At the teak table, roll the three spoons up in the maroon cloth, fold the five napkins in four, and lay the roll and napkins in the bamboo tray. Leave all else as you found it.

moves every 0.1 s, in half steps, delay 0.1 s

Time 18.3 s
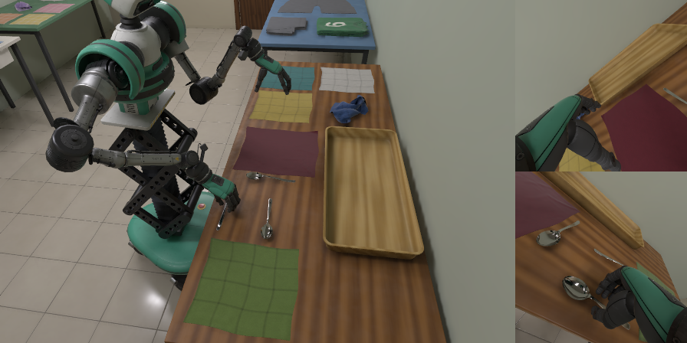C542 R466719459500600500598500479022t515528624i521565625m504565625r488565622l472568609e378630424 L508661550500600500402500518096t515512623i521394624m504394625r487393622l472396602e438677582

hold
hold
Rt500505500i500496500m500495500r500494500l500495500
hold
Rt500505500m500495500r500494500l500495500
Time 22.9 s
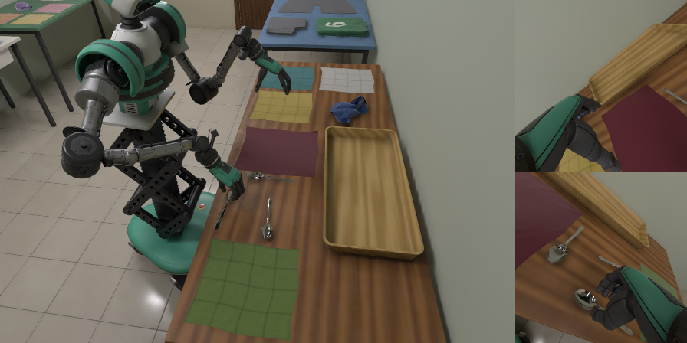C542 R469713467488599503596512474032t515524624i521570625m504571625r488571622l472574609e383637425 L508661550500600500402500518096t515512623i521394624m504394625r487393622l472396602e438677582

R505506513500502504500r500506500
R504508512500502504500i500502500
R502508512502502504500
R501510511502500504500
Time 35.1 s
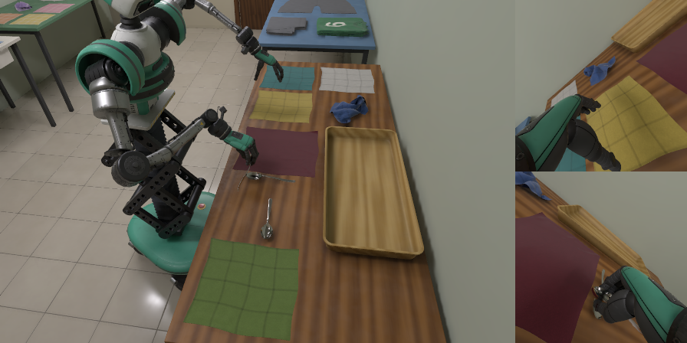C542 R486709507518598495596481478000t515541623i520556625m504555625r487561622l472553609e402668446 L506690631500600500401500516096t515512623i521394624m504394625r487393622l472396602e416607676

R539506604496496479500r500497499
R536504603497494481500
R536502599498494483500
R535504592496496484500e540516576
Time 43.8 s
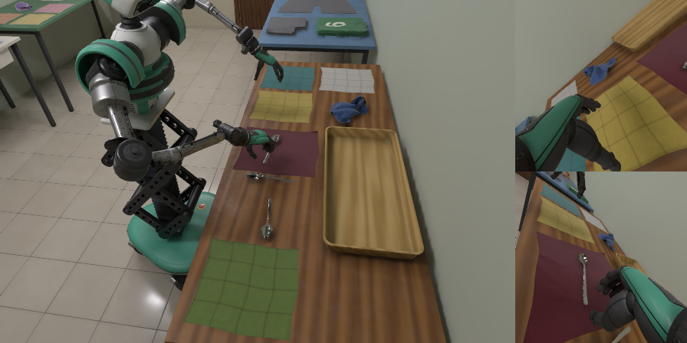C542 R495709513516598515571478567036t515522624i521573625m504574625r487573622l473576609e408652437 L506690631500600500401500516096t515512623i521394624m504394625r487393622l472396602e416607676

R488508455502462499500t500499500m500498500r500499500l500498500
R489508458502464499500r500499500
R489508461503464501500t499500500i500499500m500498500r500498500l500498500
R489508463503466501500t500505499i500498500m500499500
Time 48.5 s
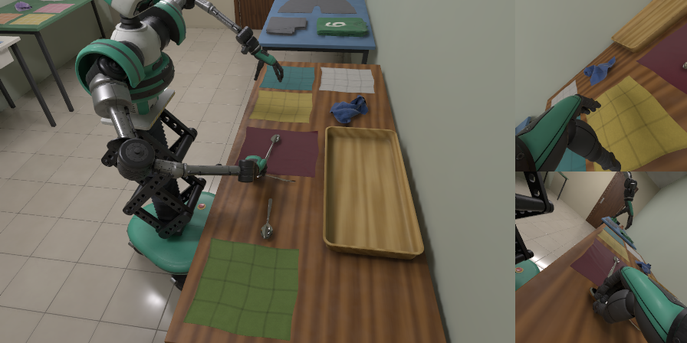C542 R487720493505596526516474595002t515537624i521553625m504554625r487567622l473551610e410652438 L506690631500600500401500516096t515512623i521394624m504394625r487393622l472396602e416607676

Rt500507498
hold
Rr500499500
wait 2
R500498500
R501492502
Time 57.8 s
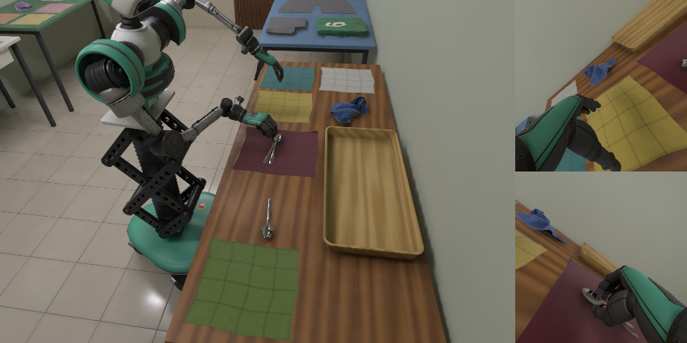C542 R507717554550585483581447474018t515530625i521564625m504563626r487564622l473566610e413684500 L506690631500600500401500516096t515512623i521394624m504394625r487393622l472396602e416607676

R497486499502500504500t500499500i500501500
R498482496503500505500t500498500i500502500m500502500r500502500l500502500
R498480496501498506500i500501500
R499478498501498506500t500498500i500502500m500502500r500502500l500502500
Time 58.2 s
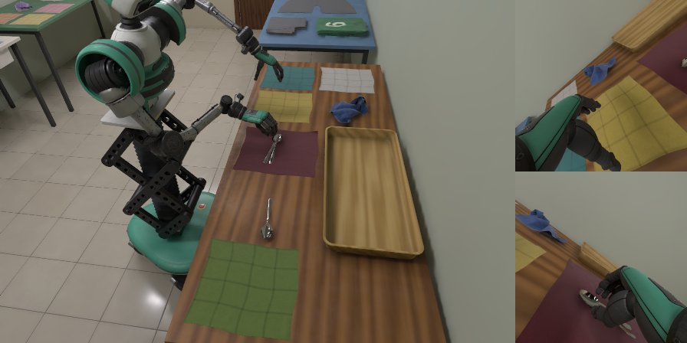C542 R507714554548586485582449473022t515528625i521566625m504565626r487566622l473568610e413684499 L506690631500600500401500516096t515512623i521394624m504394625r487393622l472396602e416607676

R498480496501498506500i500501500
R499482494503498505500e505498488
R498484488503498505500
R500484478503498505500
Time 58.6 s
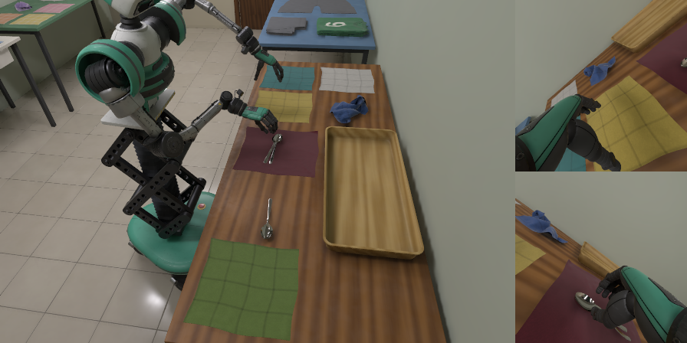C542 R506710553545588486584453474025t514527625i521567625m504567626r487567622l472569610e413684498 L506690631500600500401500516096t515512623i521394624m504394625r487393622l472396602e416607676

R499484464501498506500
R499484451501498506500
R499484442501498506500
R501486432502496508500
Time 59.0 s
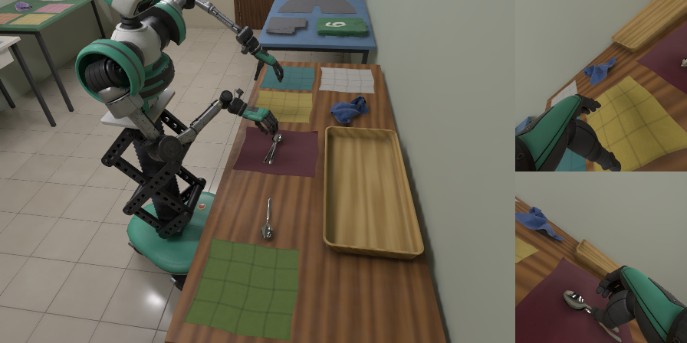C542 R506707546541590488587457475025t514527625i521567625m504567626r487567622l472569610e412684492 L506690631500600500401500516096t515512623i521394624m504394625r487393622l472396602e416607676

R499486424502496508500e487496437
R499486420502496508500e487492432
R498486415501498506500e484490431
R498488415501498506500
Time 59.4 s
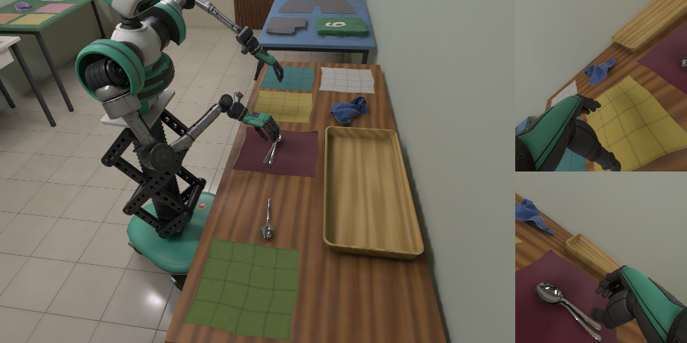C542 R506704531537592490590462477025t514527625i521567625m504567626r487567622l472569610e410683480 L506690631500600500401500516096t515512623i521394624m504394625r487393622l472396602e416607676

R499488417501496506500
R499488421503496505500
R499488424503498505500
R498490431501498506500
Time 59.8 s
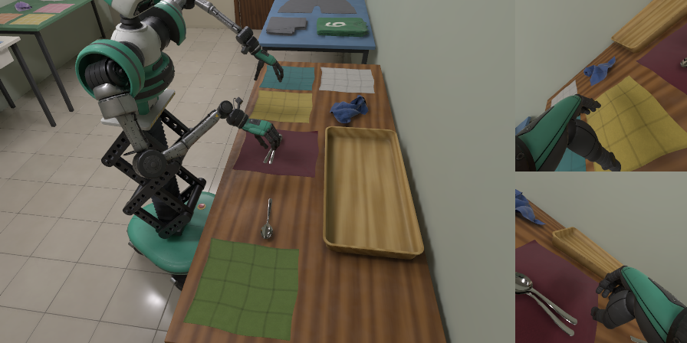C542 R506702515533594492591466479025t514527625i521567625m504567626r487567622l472569610e406681468 L506690631500600500401500516096t515512623i521394624m504394625r487393622l472396602e416607676

R499492442500498504500
R499494455500498504500e490482464
R499498469
R501496479
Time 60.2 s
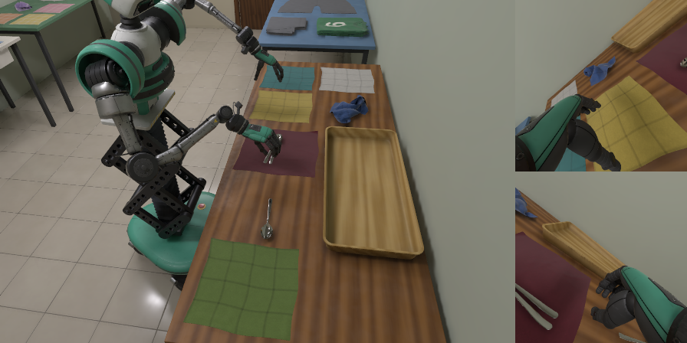C542 R505700504530595493593469480025t514527625i521567625m504567626r487567622l472569610e403677459 L506690631500600500401500516096t515512623i521394624m504394625r487393622l472396602e416607676

hold
hold
hold
R498502492
R497504477500498500500
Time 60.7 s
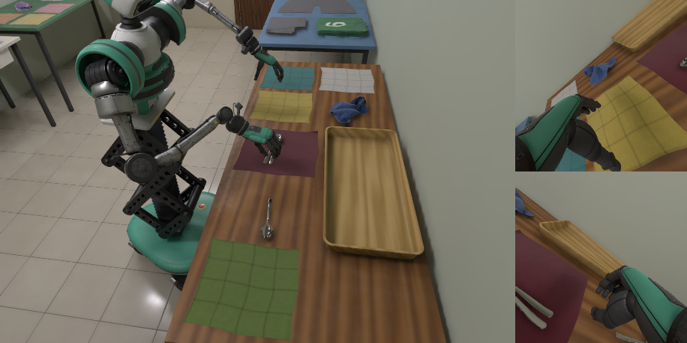C542 R505700502530595493593469480025t514527625i521567625m504567626r487567622l472569610e402676457 L506690631500600500401500516096t515512623i521394624m504394625r487393622l472396602e416607676

R496508457
R494510440501498502500
R491514421501498502500
R489516409501496502500
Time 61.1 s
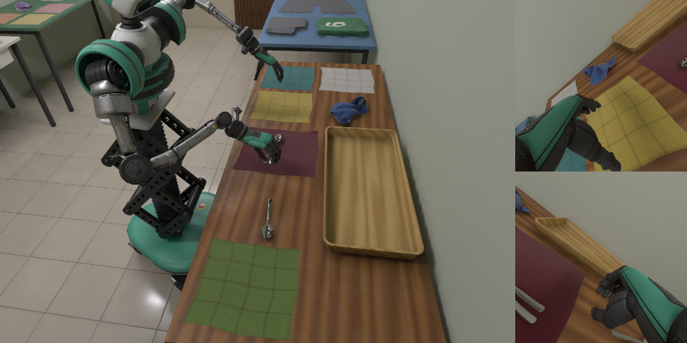C542 R505701495530595493593469481025t514527625i521567625m504567626r487567622l472569610e399674453 L506690631500600500401500516096t515512623i521394624m504394625r487393622l472396602e416607676

R488518396501496502500e458448436
R486518388501496502500
R485520381501496502500
R485522381502494504500
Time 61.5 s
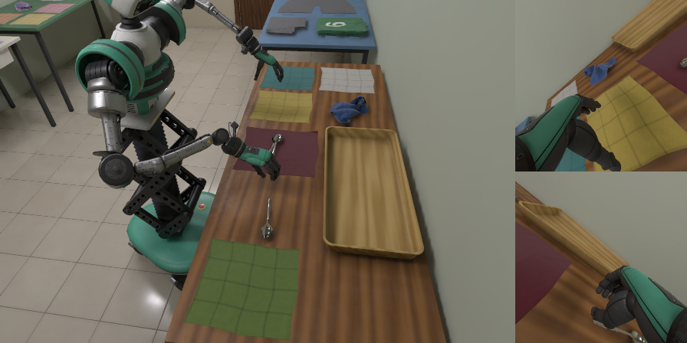C542 R502705475529596495594471483025t514527625i521567625m504567626r487567622l472569610e390665441 L506690631500600500401500516096t515512623i521394624m504394625r487393622l472396602e416607676

R485520381
R486518383499496503500
R486518392499496503500
R488516400499496503500
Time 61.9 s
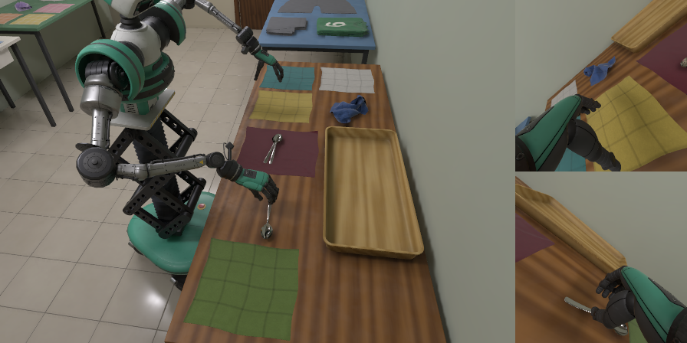C542 R500709451527596496595473486025t514527625i521567625m504567626r487567622l472569610e384653432 L506690631500600500401500516096t515512623i521394624m504394625r487393622l472396602e416607676

R491514414
R492512428500498500500
R494508449500498500500
R496504466
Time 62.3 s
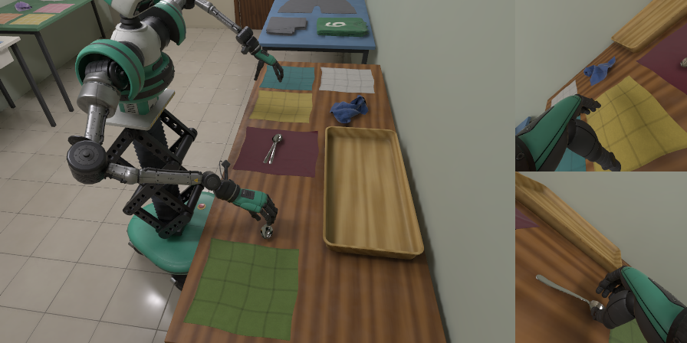C542 R498712434526596497596474489025t514527625i521567625m504567626r487567622l472569610e382645428 L506690631500600500401500516096t515512623i521394624m504394625r487393622l472396602e416607676

R499502485
hold
R500500500
hold
hold
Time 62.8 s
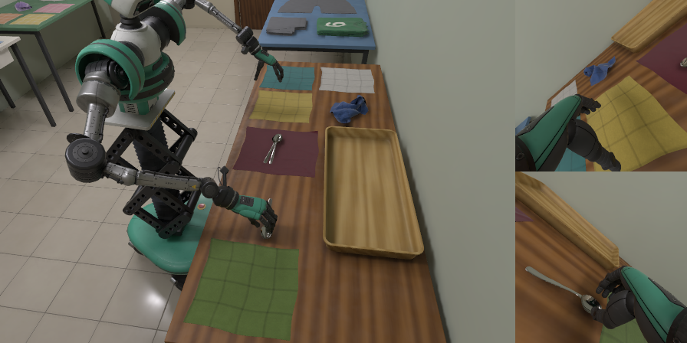C542 R497712429526596497596474489025t514527625i521567625m504567626r487567622l472569610e383643427 L506690631500600500401500516096t515512623i521394624m504394625r487393622l472396602e416607676

R498504501
R498508501
R500512500
R500516500
R500520500
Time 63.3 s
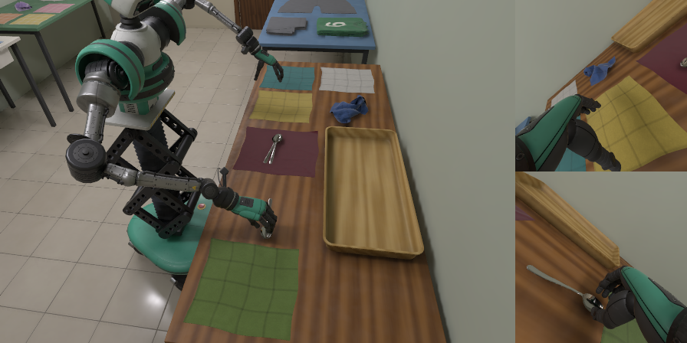C542 R497714429526596497596474489025t514527625i521567625m504567626r487567622l472569610e383644428 L506690631500600500401500516096t515512623i521394624m504394625r487393622l472396602e416607676

R498522501
R500520500
R500518500
R500514500
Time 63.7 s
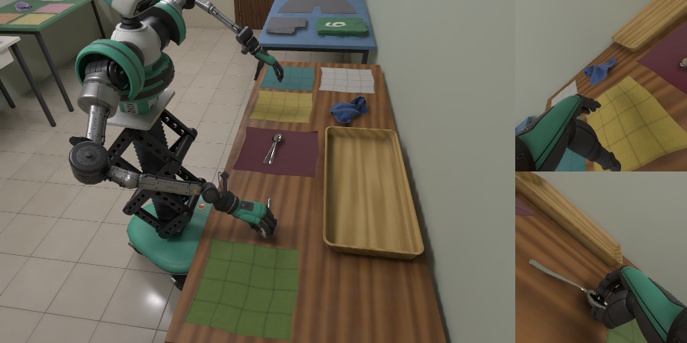C542 R497718429526596497596474489025t514527625i521567625m504567626r487567622l472569610e383647429 L506690631500600500401500516096t515512623i521394624m504394625r487393622l472396602e416607676

R500510500
hold
hold
Rt501500500
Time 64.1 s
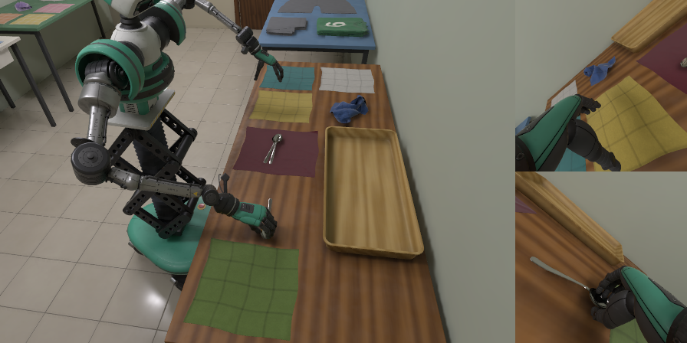C542 R497720429526596497596474489025t514527624i521567625m504567626r487567622l472569610e384648429 L506690631500600500401500516096t515512623i521394624m504394625r487393622l472396602e416607676

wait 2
Rt501505500i500495500m500494500r500495500l500494500
Rt500505500
Rt500505500i500495500m500494500r500494500l500494500
Rt500504500i500495500m500494500r500494500l500494500
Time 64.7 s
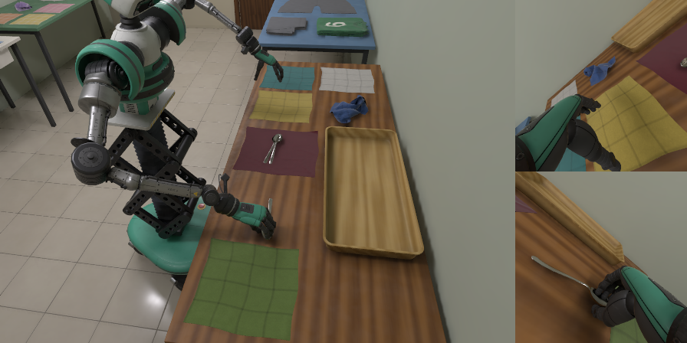C542 R497720429526596497596474489016t515531624i521563625m504562626r487563622l472564610e384648429 L506690631500600500401500516096t515512623i521394624m504394625r487393622l472396602e416607676

R500500500t500504500i500495500m500494500r500494500l500494500
Rt500504500i500495500m500494500r500494500l500494500
Rt500505500i500495500m500494500r500494500l500494500
Rt500505500i500495500m500494500r500494500
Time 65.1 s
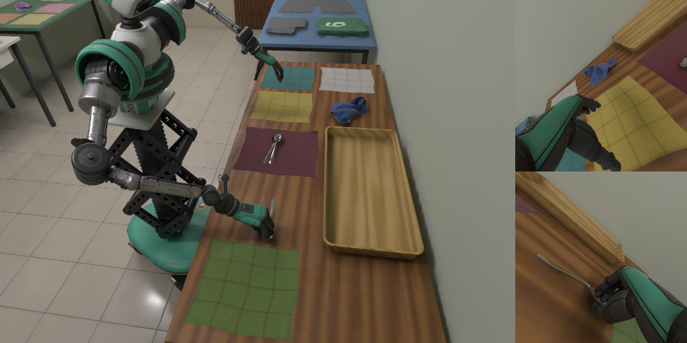C542 R497720429526596497596474489006t515535625i521557625m504555626r487556622l472557610e384648430 L506690631500600500401500516096t515512623i521394624m504394625r487393622l472396602e416607676

Rt500500499i500494500m500500499
Rt500504498i500498499m500498498r500495500l500496499
Rt500510497i499497498m500497498r501498499
R500502500501500502500t501512497i499497498r501497499
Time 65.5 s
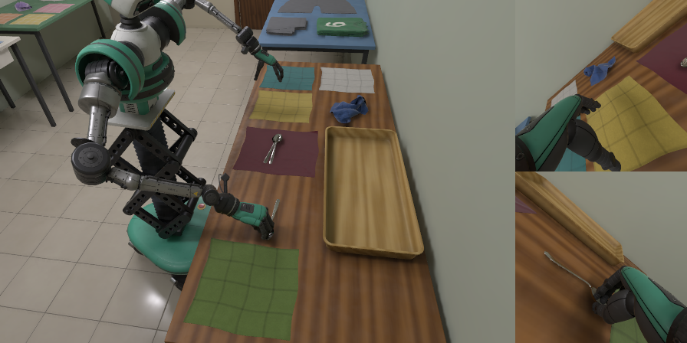C542 R497720429526596497596473489003t515535624i521554626m504553625r487552623l472552609e384648430 L506690631500600500401500516096t515512623i521394624m504394625r487393622l472396602e416607676

Rt501512497i500495498r501497498
Rt500512496i500494498m501498499r500497499
Rt500513496i500493497m501497499l501499500
Rt500514495i499492497
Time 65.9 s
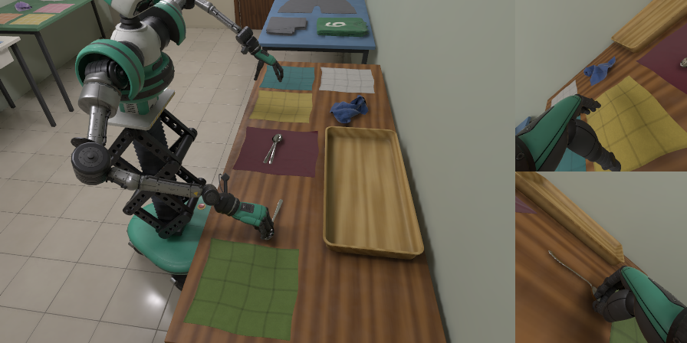C542 R497720429526597497596474489000t516538624i521554625m504551624r487551622l472551609e384648429 L506690631500600500401500516096t515512623i521394624m504394625r487393622l472396602e416607676

Rt500515495
hold
R499504498
hold
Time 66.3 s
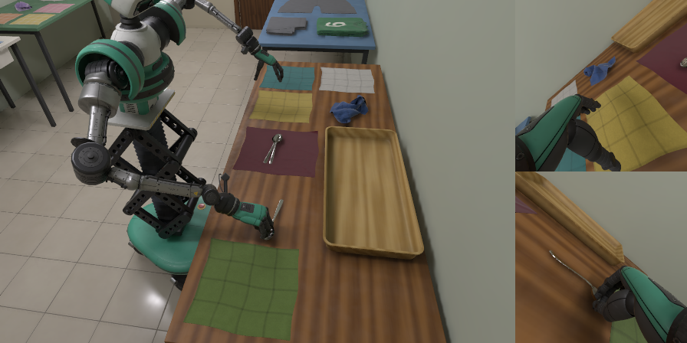C542 R497720429526596497596474489000t516538624i520553625m505550624r487551622l473550609e384648429 L506690631500600500401500516096t515512623i521394624m504394625r487393622l472396602e416607676

R498500501
R499498503500498500500
R500490504
R501484506501498497500
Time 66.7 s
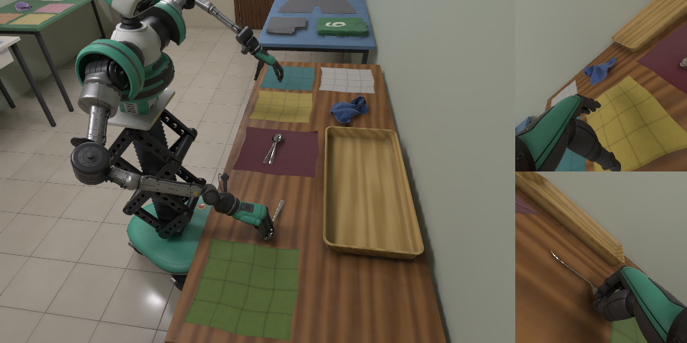C542 R497720430526596497596474490000t516539624i520554625m505550624r487551622l473550609e384648429 L506690631500600500401500516096t515512623i521394624m504394625r487393622l472396602e416607676

R500478509500498496500
R498474510
R498474510498498496500t499513495i500492497m500497499r501497499
R500472509500498496500
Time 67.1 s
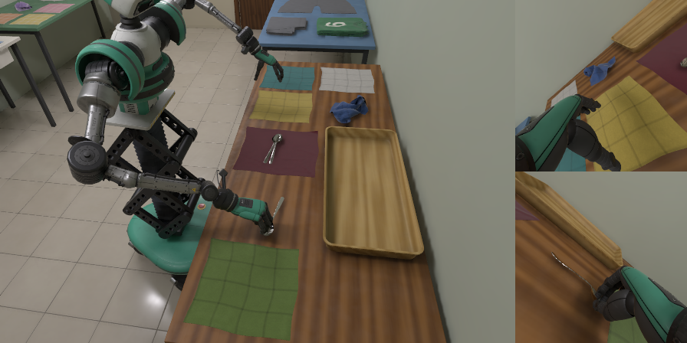C542 R497715431528596497596472491000t516539624i520554625m505550625r487551622l473550609e382646429 L506690631500600500401500516096t515512623i521394624m504394625r487393622l472396602e416607676

R498478510
R499478507501498497500
R499484507
R500490504
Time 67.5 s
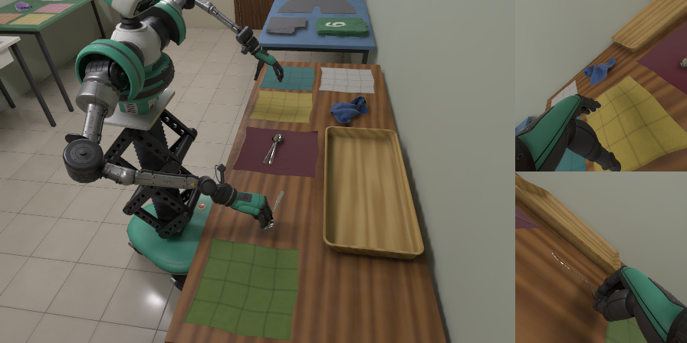C542 R497711433530595498595470492000t516539624i520554625m504550625r488550622l473550609e381644428 L506690631500600500401500516096t515512623i521394624m504394625r487393622l472396602e416607676

hold
R500498500
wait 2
R499498507499498498500
R500498518
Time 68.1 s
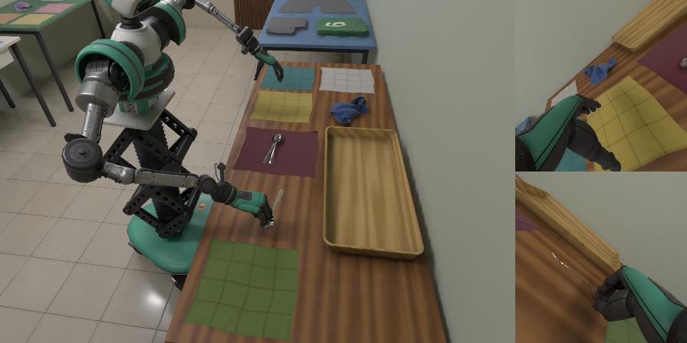C542 R497710434530595498595470492000t516539624i520554625m504550625r488550622l473550609e381643427 L506690631500600500401500516096t515512623i521394624m504394625r487393622l472396602e416607676

R502496535499498498500
R504494550498496496500
R503494566498494496500
R504494577500494496500e500528513
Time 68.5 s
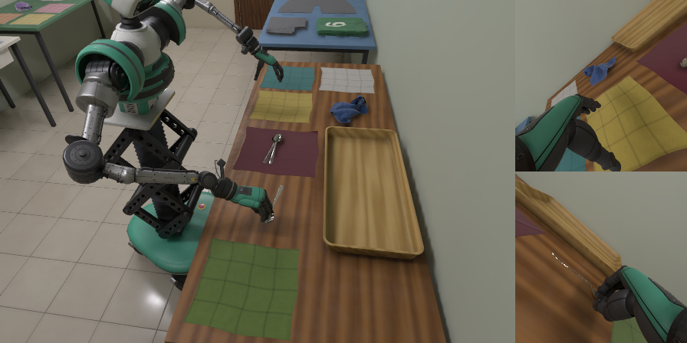C542 R498709440532595497595468495000t516539624i520554625m504550625r488550622l473550609e380646428 L506690631500600500401500516096t515512623i521394624m504394625r487393622l472396602e416607676

R506494589500494496500e505536518
R505492597499494494500
R505492601497492495500t498513495m500497498
R507492605497492495500
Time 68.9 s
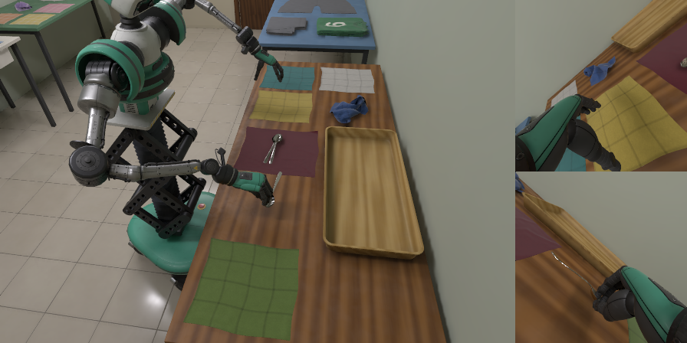C542 R498708457535594498594465499000t516539624i520554625m504550625r488550622l473550609e380653432 L506690631500600500401500516096t515512623i521394624m504394625r487393622l472396602e416607676

R506492607499490494500
R504494606499490494500
R505492601499492494500
R505494597497492495500
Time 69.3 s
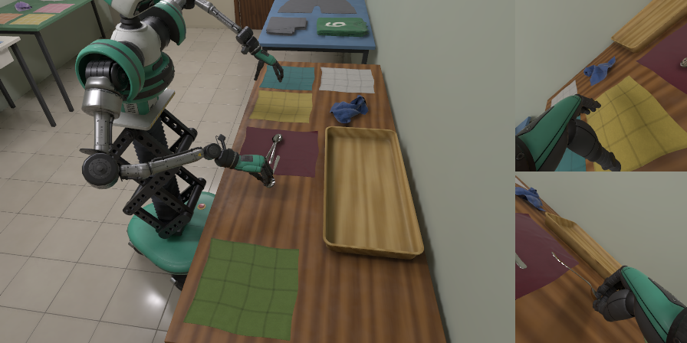C542 R500707478539592499592461505000t516539624i520554625m504550624r488550622l473550609e383664439 L506690631500600500401500516096t515512623i521394624m504394625r487393622l472396602e416607676

R503496589497492495500e519538537
R503498580497492495500e519532533
R502498573499492494500e518528534
R502500569498492496500
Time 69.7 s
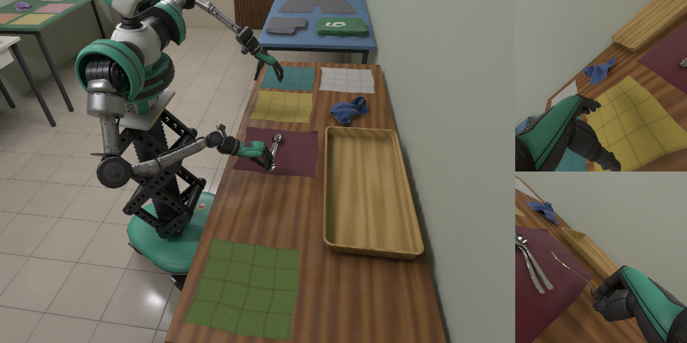C542 R501706495542591499590458511000t516539624i520554625m504550624r488550622l473550609e386672447 L506690631500600500401500516096t515512623i521394624m504394625r487393622l472396602e416607676

R502502569497492495500
R502506569497492495500
R501508567497492495500
R500508561498492496500
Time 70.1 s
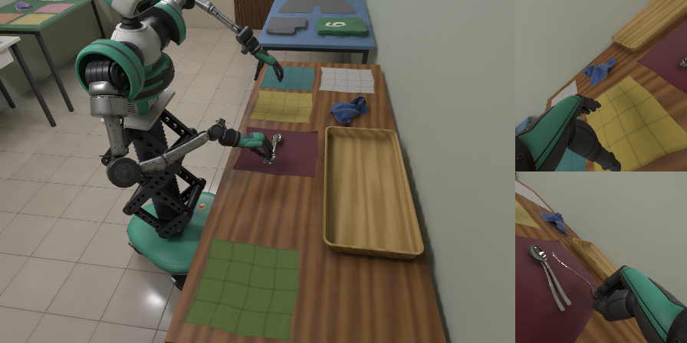C542 R501707509545589500588455516000t516539624i520554625m504550624r488550622l473550609e389678455 L506690631500600500401500516096t515512623i521394624m504394625r487393622l472396602e416607676

R500510556498492496500
R500510547498494496500
R499512537498496496500
R500510525499496498500
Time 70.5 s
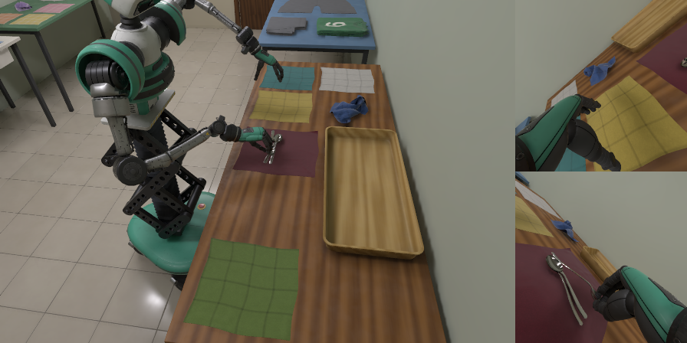C542 R501709521547588501586454521000t516539624i520554625m504550624r488550622l473550609e391682462 L506690631500600500401500516096t515512623i521394624m504394625r487393622l472396602e416607676

R498514514
R501514506
R499518503
R499518503t497512495m500498499
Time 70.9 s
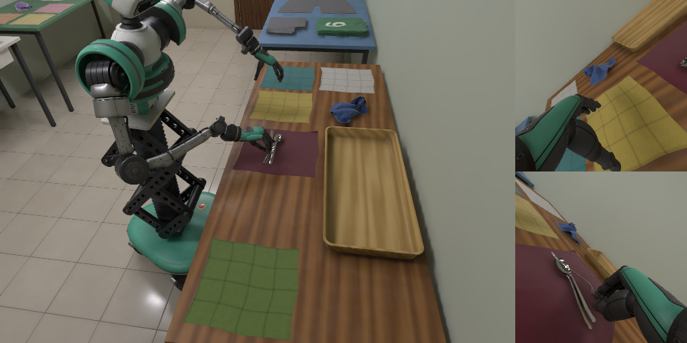C542 R501712524548588501585453523000t516539624i520554625m504550624r488550622l473550609e391683465 L506690631500600500401500516096t515512623i521394624m504394625r487393622l472396602e416607676

R498518501
R498516501e499500503
R500514500e501500502
R500510500e501500502
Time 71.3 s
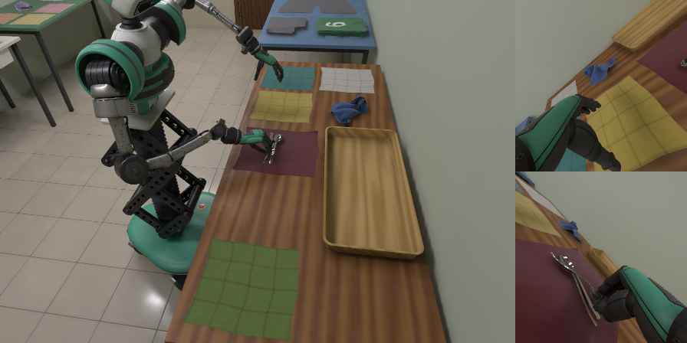C542 R501715525548588501585453523000t516539624i520554625m504550624r488550622l473550609e391683466 L506690631500600500401500516096t515512623i521394624m504394625r487393622l472396602e416607676

Re501502502
hold
hold
R503500501500502500500
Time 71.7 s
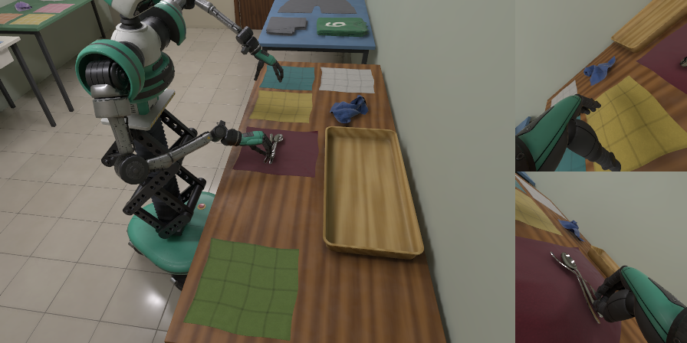C542 R501717525548588501585453523000t516539624i520554625m504550624r488550622l473550609e391684466 L506690631500600500401500516096t515512623i521394624m504394625r487393622l472396602e416607676

R504500500
R506502499500502500500
R505502497500502500500
hold
